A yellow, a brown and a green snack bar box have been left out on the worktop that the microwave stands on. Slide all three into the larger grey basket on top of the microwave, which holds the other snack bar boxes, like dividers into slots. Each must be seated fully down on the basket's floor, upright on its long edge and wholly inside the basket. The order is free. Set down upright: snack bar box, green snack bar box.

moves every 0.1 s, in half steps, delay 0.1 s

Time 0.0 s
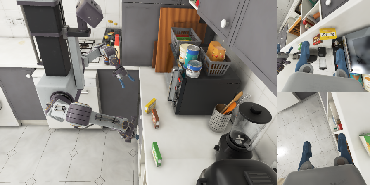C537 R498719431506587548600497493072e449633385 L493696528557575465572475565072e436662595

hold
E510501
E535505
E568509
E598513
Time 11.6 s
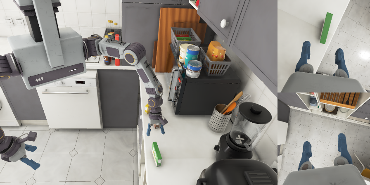C537 R412664357543588522550497413072e346578372 L533706424507593464402500480064e501601457

L504546474
hold
L502512494
hold
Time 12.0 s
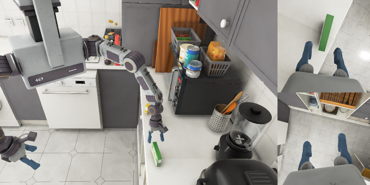C537 R412664357543588522550497413072e346578372 L534713420507593464402500480058e501611456

hold
hold
L501522492
L503542484500502500500
L503550482
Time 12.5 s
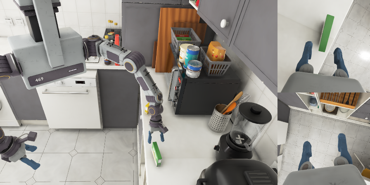C537 R412664357543587522550497413072e346578372 L534714419507593464402500480058e501612455

L503542484
L503526490
hold
hold
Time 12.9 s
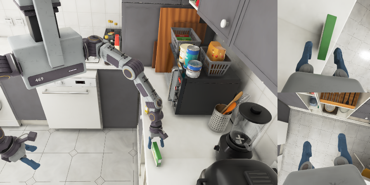C537 R412664357543588522550497413072e346578372 L535722416507593464402500481058e500622456

L500502500500500498460
L500500500500500500460
L500500500500500500460
L500500500500500500460
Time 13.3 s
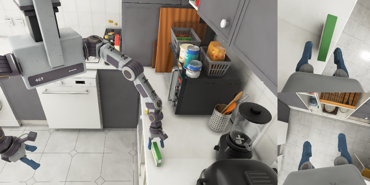C537 R412664357543587522550497413072e346578372 L535722416507593464402500481057e499623456

L500500500500500500460
L498500500500500500460
L500500500500500500467
hold
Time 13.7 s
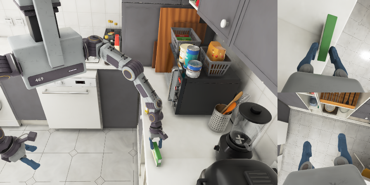C537 R412664357543587522550497413072e346578372 L535722416507593464402500481024e499623456

hold
hold
hold
hold
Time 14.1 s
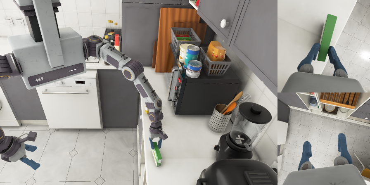C537 R412664357543587522550497413072e346578372 L535722416507593464402500481020e499623456

L500474500
L500446500
L502414504500496500500
L503396512500492500500
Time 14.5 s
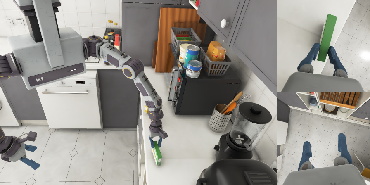C537 R411664357543587522550497413072e346578372 L535718416507593464402500480020e500618455

L504388530500482502500
L508386548500472502500
L511390563502464502500
L514394571502460502500
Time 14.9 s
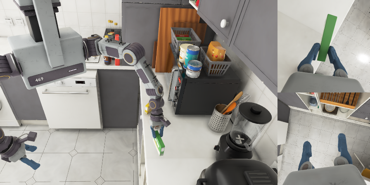C537 R412664357543587522550497413072e346578372 L536700420511593464404500471020e500598456

L514398575502456504500
L514400575502456504500
L514400577502456502500
L514398575502456502500
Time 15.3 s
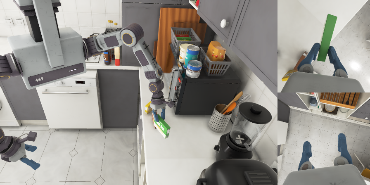C537 R412664357543587522550497413072e346578372 L538681433518593469415499448020e497579464

L514398577502454502500
L514398577502454502500
L512398577502456502500
L512398577502456502500
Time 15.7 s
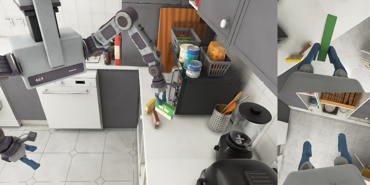C537 R412664357543587522550497413072e346578372 L540663446525594475431499427020e489564473

L512398577502456502500
L514398577500454502500
L514398577502454502500e440462521
L514398577502454502500e439470495
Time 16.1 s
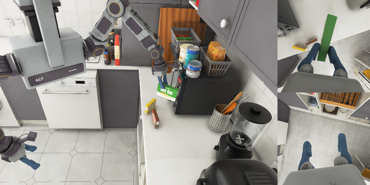C537 R411664357543587522550497413072e346578372 L542645460530594483453499412020e479554482

L514398577502454502500e442480479
L512398575502456502500e452486476
L512404571502458500500e464492479
L511412565502462500500e476496482
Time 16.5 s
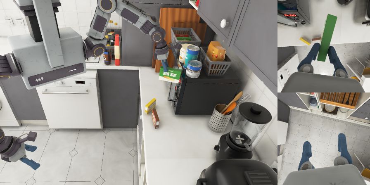C537 R412664357543587522550497413072e346578372 L544628473532594492479499402020e469550480

L508428553500468500500e487500487
L507444542500476502500e495502490
L504468526
L503484512502494500500
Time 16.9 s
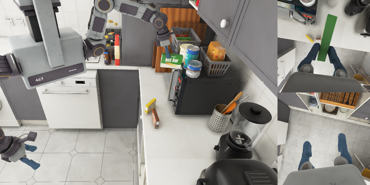C537 R412664357543587522550497413072e346578372 L545614483533594499499499400020e466549478

L500496504
hold
hold
hold
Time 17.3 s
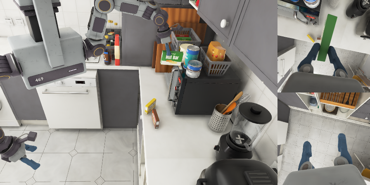C537 R412664357543587522550497413072e346578372 L546612485533594501501500400020e466550477

B496503500
B488508500
B480514499
B472520499
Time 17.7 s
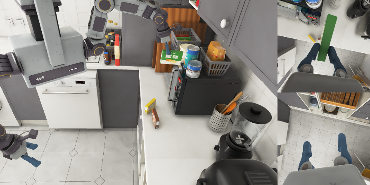C537 R411664361543587522550497413072e346578375 L545612489533594501501500400020e466550480

B465525499
B459529499
B454532499
B449535499
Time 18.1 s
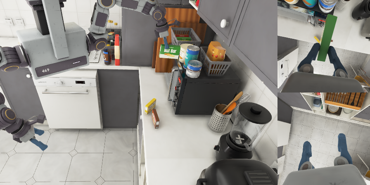C537 R411664381543587521549497413072e345578393 L545612508533594500501500400020e465550498

B446537498
B445539498
B445539498
B446538498
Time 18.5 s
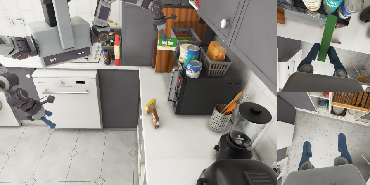C537 R410664410544587521549497413072e344578421 L545612536533594500500500400020e465550525

B448536498
B451534499
B456530499
B461526499
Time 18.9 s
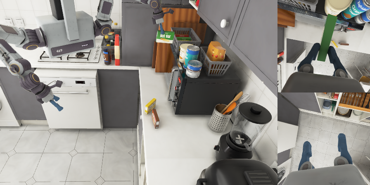C537 R409664437544587521548497413072e344578449 L545612562533594500500500400020e465550553

B468521499
B475516499
B483511500
B491506500
